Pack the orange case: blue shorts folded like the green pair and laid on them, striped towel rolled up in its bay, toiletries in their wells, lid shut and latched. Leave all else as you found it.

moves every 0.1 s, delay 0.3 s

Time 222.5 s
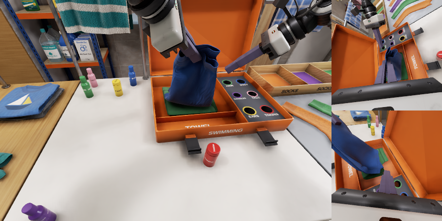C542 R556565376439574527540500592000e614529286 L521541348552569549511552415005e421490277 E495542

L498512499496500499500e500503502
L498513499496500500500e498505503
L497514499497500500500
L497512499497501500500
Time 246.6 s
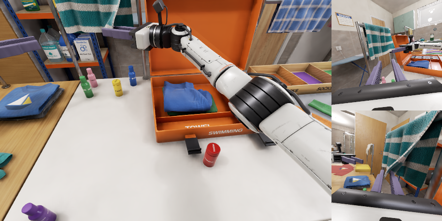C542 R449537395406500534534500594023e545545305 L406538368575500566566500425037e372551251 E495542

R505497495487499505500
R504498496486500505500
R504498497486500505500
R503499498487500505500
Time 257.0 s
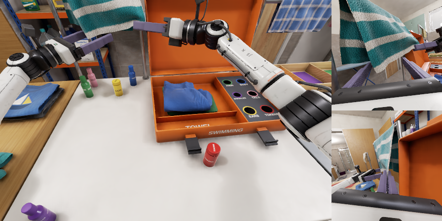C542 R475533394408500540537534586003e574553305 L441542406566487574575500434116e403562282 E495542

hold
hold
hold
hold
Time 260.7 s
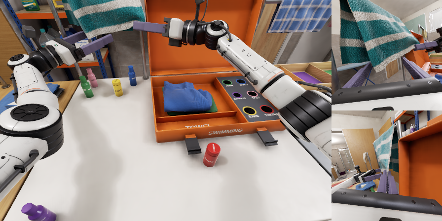C542 R475533394408500540537534586003e574553305 L441542406565486574575500434116e441553295 E495542

hold
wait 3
L502500499499502501493
L504501498498503501486
L504500497498503501500
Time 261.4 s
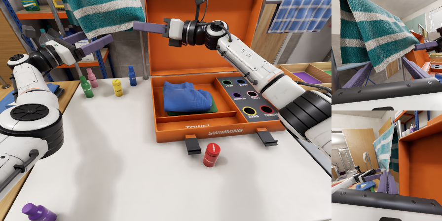C542 R475533394408500540537534586003e574553305 L441542406565486574575500434116e441553295 E495542

L504500496499504502479
L503500496499504502500
L502501495498503502492
L502500495498503502500
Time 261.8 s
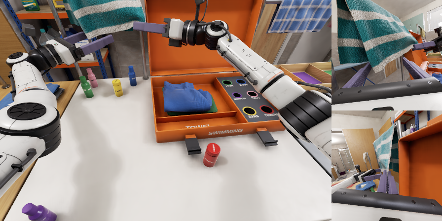C542 R475533394408500540537534586003e574553305 L442543405568489572573499431116e440552295 E495542

L502499495499503501491
L500499494498504499500
L499499494496504498491
L498498493496503498500
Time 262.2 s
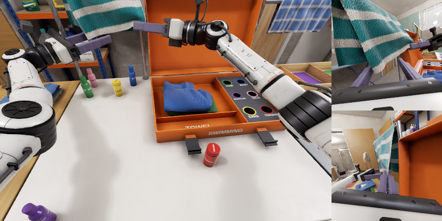C542 R475533394408500540537534586003e574553305 L443543403572493569569500428088e438551296 E495542

L498498492496503498491
L496498492496503498500
L495497491497503497491
L495497491497503497500
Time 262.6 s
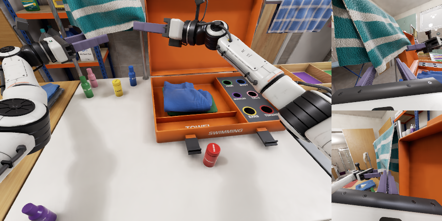C542 R475533394408500540537534586003e574553305 L443542400576494565565495424070e436550296 E495542

L496497492496503498494
L497497493495503498500
L497497493495503497493
L497497493495503496500
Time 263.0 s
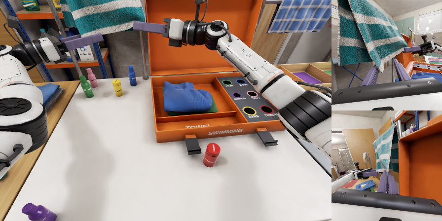C542 R475533394408500540537534586003e574553305 L441541396578495562561488422052e435549296 E495542

L497497493495503496494
L498497493495503497500
L498497494495502497494
L498497494494502497500
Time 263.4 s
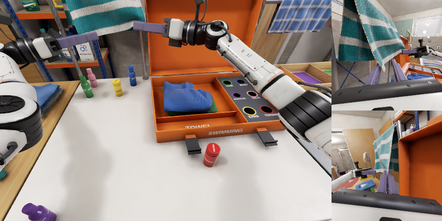C542 R475533394408500540537534586003e574553305 L439540393581496559557479421039e433548296 E495542

L498497493494503497493
L497496493495503497500
L497497494495502497500
L499498497
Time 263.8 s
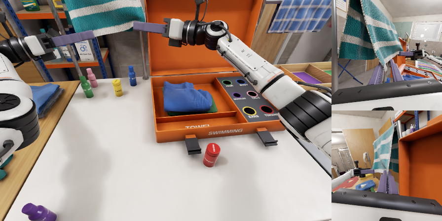C542 R475533394408500540537534586003e574553305 L438538390582496556553470421027e432547296 E495542

hold
hold
hold
hold
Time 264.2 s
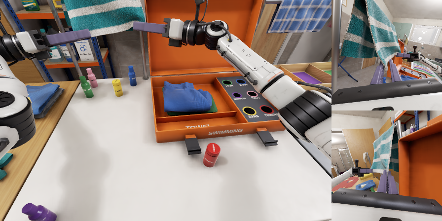C542 R475533394408500540537534586003e574553305 L437537388584497554549462421020e431546296 E495542

hold
hold
hold
hold
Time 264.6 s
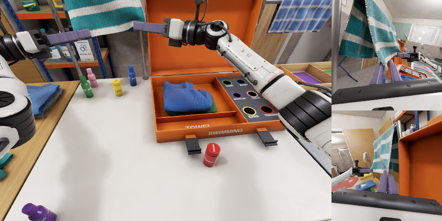C542 R475533394408500540537534586003e574553305 L437537388584497554549463421020e431546296 E495542

hold
hold
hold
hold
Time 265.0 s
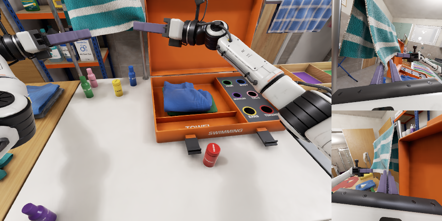C542 R475533394408500540537534586003e574553305 L437537388584497554549463421020e431546296 E495542

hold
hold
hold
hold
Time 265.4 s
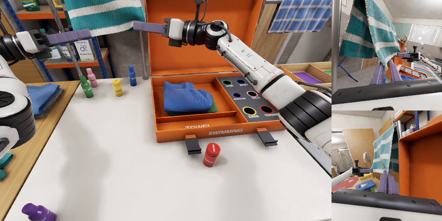C542 R475533394408500540537534586003e574553305 L437537388584497554549463421020e431546296 E495542

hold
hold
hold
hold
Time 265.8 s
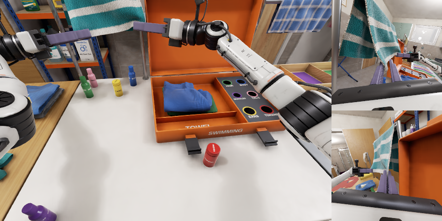C542 R475533394408500540537534586003e574553305 L437537388584497554549463421020e431546296 E495542

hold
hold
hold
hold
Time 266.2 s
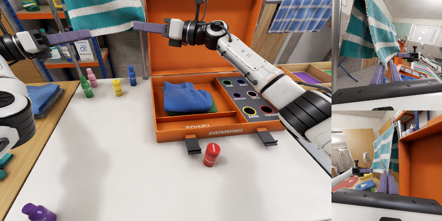C542 R475533394408500540537534586003e574553305 L437537388584497554549463421020e431546296 E495542

L500500500500501500480
hold
hold
hold
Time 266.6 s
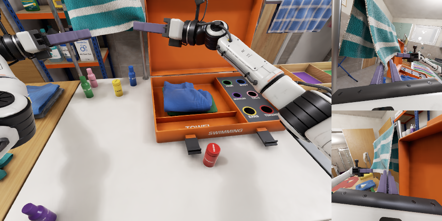C542 R475533394408500540537534586003e574553305 L437537388584497554549463421020e431546296 E495542

hold
hold
hold
hold
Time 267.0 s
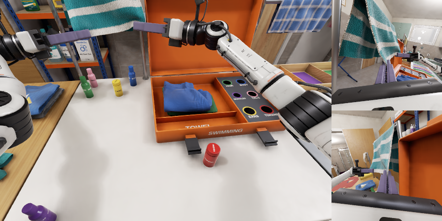C542 R475533394408500540537534586003e574553305 L437537388585497553549463421003e430546295 E495542

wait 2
R487501500 L488498499501497500500
R475502500501501500500 L476497499501495501500
R470502499501502499500 L472497500501495501500
R473501499 L474496500502495501500
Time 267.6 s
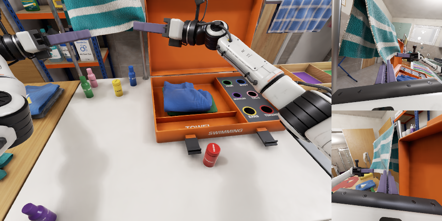C542 R475533394408500540537534586003e574553305 L437537388585497553549463421003e430546295 E495542

R476501499500501500500 L477497500502495501500
R477502500501502500500 L477498500501494502500
R479502500 L479498500501494502500
R481501500 L481497500502495501500
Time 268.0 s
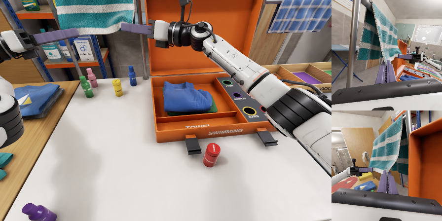C542 R464534394409500541539533586003e566552306 L427536388580497559555465424003e425545295 E495542

R483501500500502499500 L483498501502495501500
R485501500 L485499501501494501500
R487500500501501500500 L487499500501494501500
R489501500501501500500 L489499500502495502500
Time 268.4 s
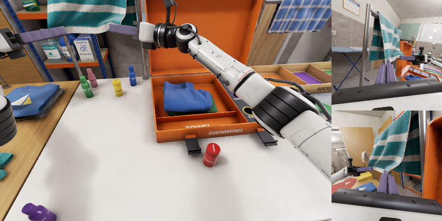C542 R454534394409500542540533586003e558551306 L417534388575497566561468428003e422545294 E495542

R491501500501502500500 L491498501502495502500
R494500501 L493498501501495501500
R495501500500501499500 L495499501501495501500
R497500500500501499540 L496500501502495501500
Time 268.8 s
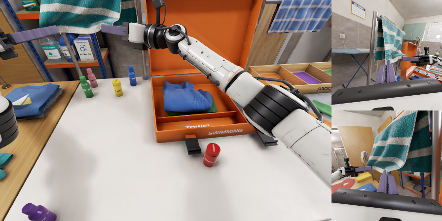C542 R448535394410500544542532585003e554550306 L411534388570497572568471433003e423546294 E495542

R499500500501501500540 L498500500501497501500
R500500501501501500540
R500500501500500500540
R500500500500500500538
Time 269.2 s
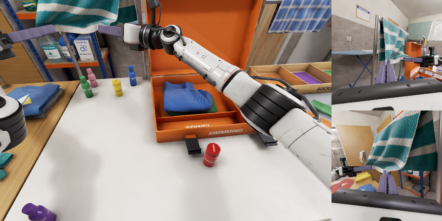C542 R446535394411500546543531585003e552549306 L409533388565497576573473437003e427548295 E495542

hold
R501500500499500500500
R502500499496499501500
R503501498492498502506
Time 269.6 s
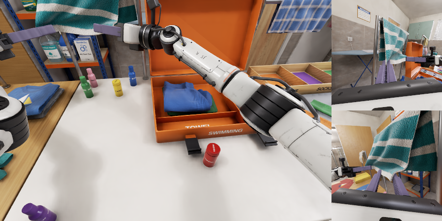C542 R446535394411500546544531584045e552550306 L408533388564497577574474438003e427548295 E495542

R507501496490498502500
R511501494490498502500
R515500492491497503500
R518500491491497503506
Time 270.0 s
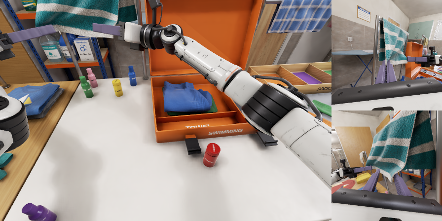C542 R446535394411501545543535583051e553549306 L408533388564497577574474438003e427548295 E495542

R521500489490498502500
R524500487490497502503
R527500486490497502500
R527500487491497502500
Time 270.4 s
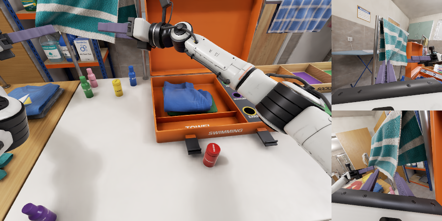C542 R453535390409504541538550578057e562549306 L408533388564497577574474438003e427548295 E495542

R517500491495498501500
hold
hold
hold
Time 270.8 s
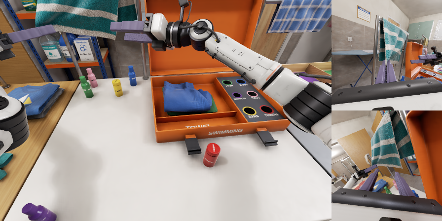C542 R463535385408507538534562571060e576548305 L408533388564497577574474438003e427548295 E495542

hold
hold
hold
R500500500482501507505
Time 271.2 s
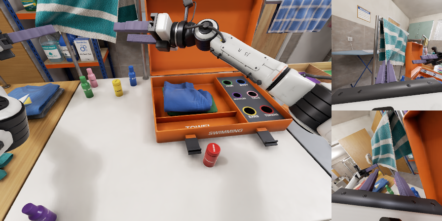C542 R466536383407508537533564570060e578548305 L408533388564497577574474438003e427548295 E495542

R500500500464503514511
R500499500459504517500
R500500500458503517515
R501500501458503516500
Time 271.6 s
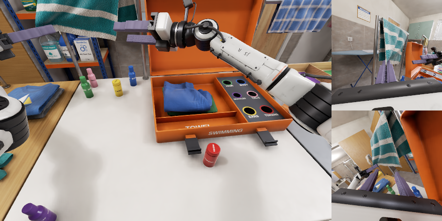C542 R466536383407508536530573562060e578548305 L408533388564497577574474438003e427548295 E495542

R500500500459503516506
R500500499459503516500
R500500500458503516506
R500500500458503516500
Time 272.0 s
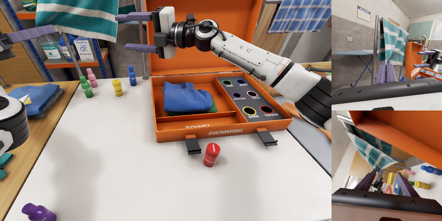C542 R466535384407507537508600502077e579544305 L408533388564497577574474438003e427548295 E495542

R500500500459503516505
R500500500459503516500
R500500500458503516506
R500500500458503516500
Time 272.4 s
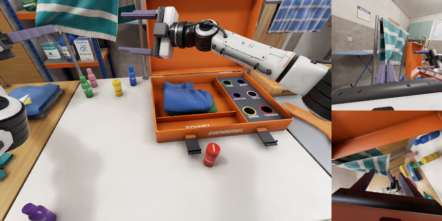C542 R466536384407507537483580442089e580540305 L408533388564497577574474438003e427548295 E495542

R500500500462502515500
R500500500477501509500
hold
R500499500499500500500
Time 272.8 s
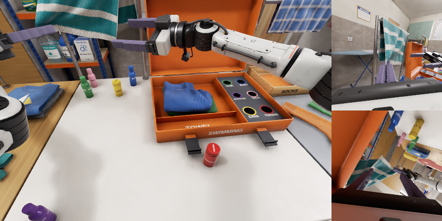C542 R466536384407507537466522409100e580535305 L408533388564497577574474438003e427548295 E495542

hold
hold
hold
hold
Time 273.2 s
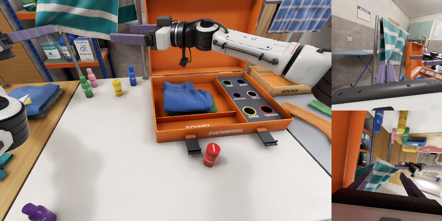C542 R466535384407507536464500407100e580534305 L408533388564497577574474438003e427548295 E495542

R498504502501502501500
R496508504502503503500
R495509505502503504500
R495508507501503503500
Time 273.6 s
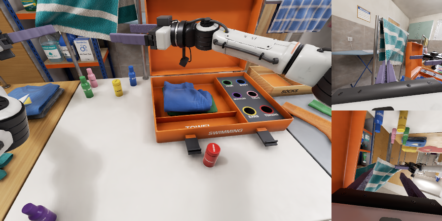C542 R466535384407507536464500407100e580534305 L408533388564497577574474438003e427548295 E495542

R494507507501504503500
R493506507502504503500
R493506508502503503500
R492505508501503503500
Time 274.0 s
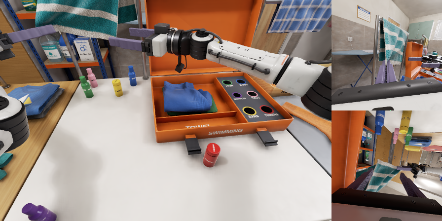C542 R464539386409502541459500409100e578540305 L408533388564497577574474438003e427548295 E495542

R491505509501503503500
R490505509501502502500
R489505510500502501500
R488504511500502501500
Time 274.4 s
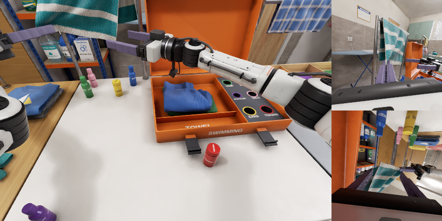C542 R461542389411497545455500411100e574547306 L408533388564497577574474438003e427548295 E495542

R487502509501502501500
R487502508501502502500
R488501506
R488501504500500500500
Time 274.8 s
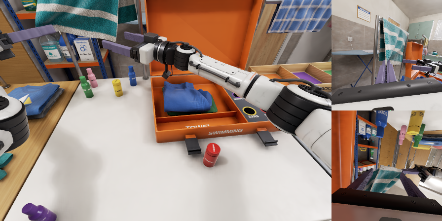C542 R456543393412495547453500412100e565550306 L408533388564497577574474438003e427548295 E495542

R488499503 L500500500
R488500502
R488500502500499500500
R489500502
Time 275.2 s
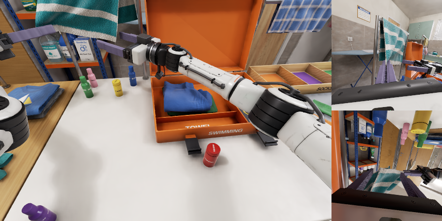C542 R450544397413493549451500413100e556551306 L408533388564497577574474438003e427548295 E495542

R489501500
R489501499
R493500500
hold
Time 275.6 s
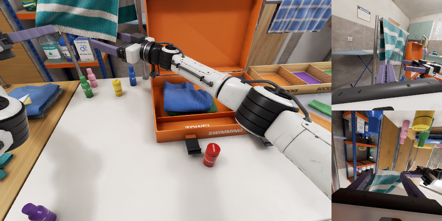C542 R445544398412493547452500412100e549550305 L408533388564497577574474438003e427548295 E495542

hold
hold
R498500498499499500497
R496499496498498501496
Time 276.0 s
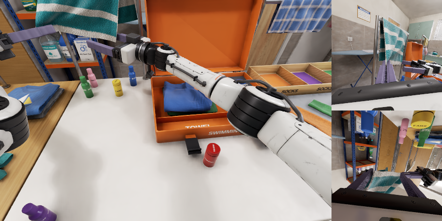C542 R442544397412493548452500412100e545550304 L408533388564497577574474438003e427548295 E495542

R497499495498497501500
R498498496498497501490
R500498496497497501500
R501498496496497502489
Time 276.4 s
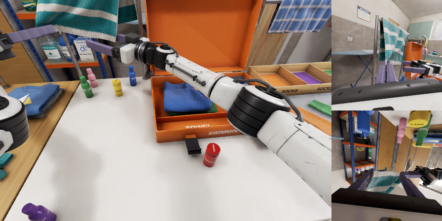C542 R441544396411493546454498411096e545549304 L408533388564497577574474438003e427548295 E495542

R503498496496497502500
R503498496496497502490
R503497496496497502500
R503497497496497502490
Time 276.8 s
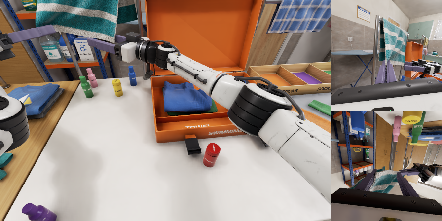C542 R441543395410493543458494410075e545548305 L408533388564497577574474438003e427548295 E495542

R504497498496497502500
R504497499496497502488
R504497500496497502500
R503498500496498501489
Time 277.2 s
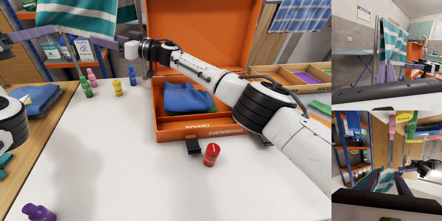C542 R442542393408493538463486408055e547548305 L408533388564497577574474438003e427548295 E495542

R503498500495499501500
R504498501495499502488
R504499501495499502500
R502499500495499502493
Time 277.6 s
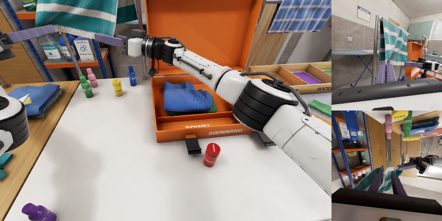C542 R444541393407493536466479408032e547546305 L408533388564497577574474438003e427548295 E495542

R502500501
R502501502499500500495
R501501502499500500500
R501500502499500501495
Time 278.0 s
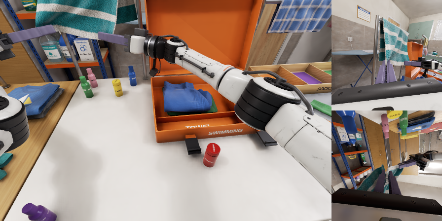C542 R445540393407493535468471410013e548545306 L408533388564497577574474438003e427548295 E495542

R501500502
hold
hold
hold
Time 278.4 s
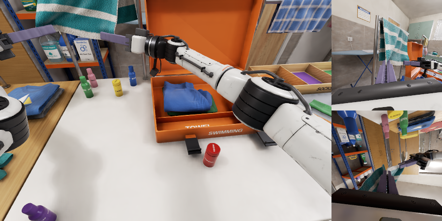C542 R446540394407493535469470410003e547545305 L408533388564497577574474438003e427548295 E495542

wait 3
R502494495500499499500 L501495496
R503488490500498498500 L502491492
R504485487501498498500 L504488490499500501500
R504485487501498498500 L503488489
R504485487500498498500 L503487489
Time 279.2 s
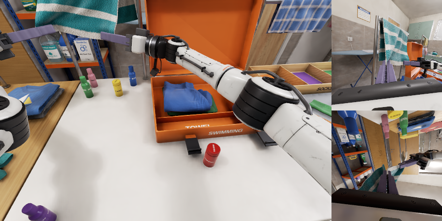C542 R446540393406493535469470410003e548545306 L409533387564497577574474438003e428548295 E495542

R504483487500498498500 L503486489500501501500
R504483487501498497500 L504486489499501501500
R505482487501497497500 L504486489
R505482488501497498500 L504485489
